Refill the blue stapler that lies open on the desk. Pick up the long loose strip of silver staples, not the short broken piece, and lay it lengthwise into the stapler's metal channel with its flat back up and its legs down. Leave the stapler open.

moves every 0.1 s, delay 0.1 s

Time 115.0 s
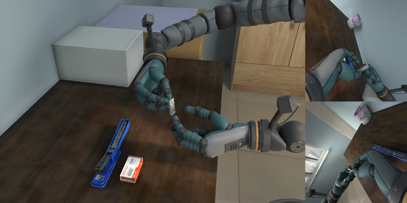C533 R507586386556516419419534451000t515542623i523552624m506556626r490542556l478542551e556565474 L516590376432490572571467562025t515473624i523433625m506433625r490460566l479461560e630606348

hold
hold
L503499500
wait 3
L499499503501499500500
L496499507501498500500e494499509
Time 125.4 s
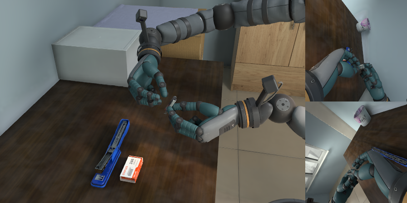C533 R502583389556516419420534451014t516533624i523563625m506562625r490540563l478540556e554564472 L511590383418491556553454571000t515456622i524443625m506448623r489457556l478458551e620599343

R498497504l500500502
Ri500501500r500500502
Rt499499501
Rl501499502
L501500499499500500500
R501499501501501501500l500499501 L501501498498501499500
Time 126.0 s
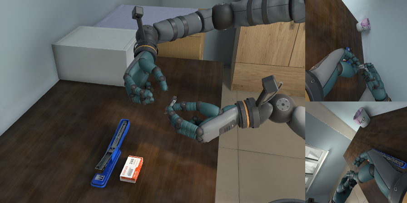C533 R501583390556516419419534451025t515527625i523567625m506567625r490540566l479540560e554564472 L511590383418492556553454571000t515456622i524443625m506448623r489457556l478458551e620599343

R501499502502501502500 L501502496496503498500e499497495
R500498503504502504500 L502503495494505496500e499496492
R499498504505503505500 L502504494491507495500
R499498504506503505500 L501505492489509494500
R499498504508504506500 L501506491488510494500
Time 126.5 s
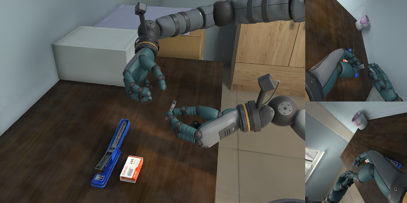C533 R499583392551526418415532457025t515527625i523567625m506567625r490540566l478539560e555561475 L511593380424506565558460571000t515456622i524443625m506448623r489457556l478458551e619594335

R499498504508504507500 L501506491487511494500
R499498505508504506500 L501505492486511493500
R499499504509504506500 L501504493486511493500
R499500503509504506500 L501504493486510493500
R499500503508504506500 L500504493486510494500
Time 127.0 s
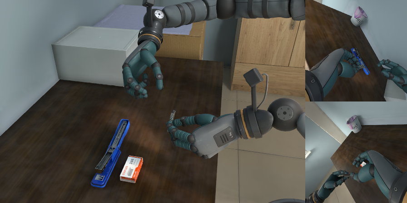C533 R497583395541545420409527469025t515527625i523567625m506567625r490540566l478539560e557557479 L512597377441533574567470568000t515456622i524443625m506448623r489457556l478458551e614581323

R500500502508504505500 L500504494487511494500e488470490
R500500502509504505500 L501504495487511494500e488470493
R500501502509504505500 L501504495486511495500e489473497
R500501501509504505500 L501504495486510495500
R500502501509504505500 L501504496486510495500
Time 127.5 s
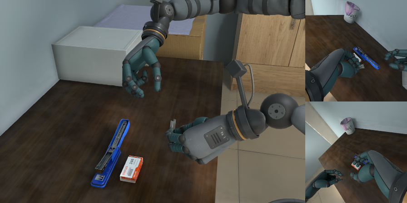C533 R496585396530561426405523480025t515527625i523567625m506567625r490540566l478539560e557553480 L512600373461557572578479560000t515456622i524443625m506448623r489457556l478458551e609566320

R501502501509504505500 L501504496485511495500
R501502500509504504500 L501504496485511495500
R501502500510504504500 L501504496486511495500
R501502499510503504500 L501504497486511496500
R500502499510503504500 L501504497485510496500
